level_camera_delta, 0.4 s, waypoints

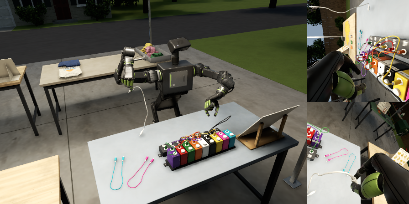R -157 541 1146, -5 100 1, 3 1 -100, 2, tips 15 34 124, 16 57 126, 7 45 64, -10 43 57, -21 41 52. L 332 696 1068, -6 70 -71, 100 0 -8, 13, tips 15 -27 124, 16 -66 126, 7 -44 74, -10 -40 66, -21 -39 59. Base. Camera 935, -2 49 87, 100 4 0

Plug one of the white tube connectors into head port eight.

R525448510501493485498t501507498i501493498m500500500r500500500l500500500 L500500500500500500501t500499500i500500500m500500500r500500500l500500500 B500500500
